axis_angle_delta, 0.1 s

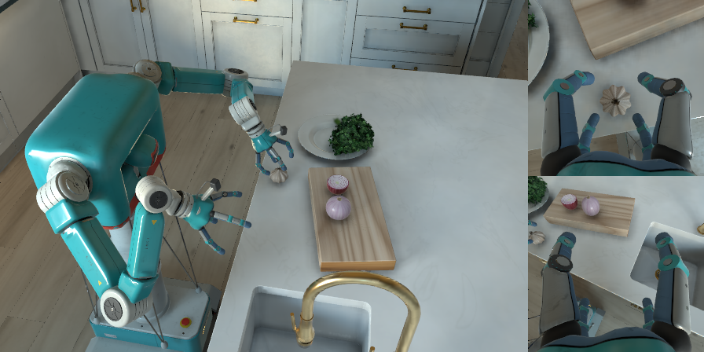R 462 -262 214, 69 32 -65, -12 -83 -55, 126, tips 0 -73 123, 72 0 124, 0 73 123, -73 0 123. L 519 143 71, 55 -10 -83, 45 -80 39, 80, tips 0 47 123, 46 0 123, 0 -46 123, -46 0 123. Camera 704 -1046 1105, -14 73 -67, 98 19 -1

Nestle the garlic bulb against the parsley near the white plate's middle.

right position: 0.0 0.0 0.0; rotation: 0.10 0.02 1.00 0.1; thumb: 0.0 0.0 0.0; index: 0.1 0.0 0.0; middle: 0.0 0.1 0.0; ring: 0.0 0.0 0.0
left position: 0.3 0.0 -2.3; rotation: 0.43 -0.38 -0.82 0.2; gripper: 8.0; thumb: 0.0 0.0 0.0; index: 0.0 0.0 0.0; middle: 0.0 0.0 0.0; ring: 0.0 0.0 0.0
